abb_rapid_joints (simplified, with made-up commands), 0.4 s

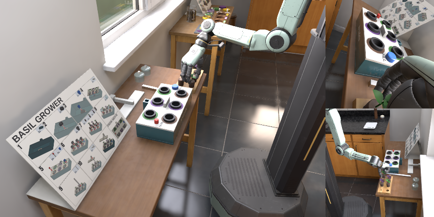R joints 37 -1 93 37 -86 -82, 450 -120 72, 0 0 -100, 71 70 0, 43, tips 20 25 149, 31 87 150, 8 87 150, -13 49 80. Torso joints 822. Base. Camera 539 1018 730, 5 -80 -60, -100 -5 -1
MoveAbsJ [36.7,-1.3,93.0,36.6,-86.3,-81.8], v10, fine, tool0;
g_MoveTo 42.9;
Set_thumb [19.6,24.8,148.9];
Set_index [30.6,86.9,150.0];
Set_middle [8.2,86.6,149.6];
Set_ring [-13.4,48.5,80.0];
Set_torso [822.3];
Set_base [0.0,0.0,0.0];

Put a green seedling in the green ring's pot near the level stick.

MoveAbsJ [36.6,-1.2,90.4,36.7,-84.1,-83.3], v40, fine, tool0;
g_MoveTo 42.1;
Set_thumb [19.8,25.5,148.8];
Set_index [30.6,86.8,150.0];
Set_middle [8.3,86.2,149.6];
Set_ring [-13.4,48.5,80.2];
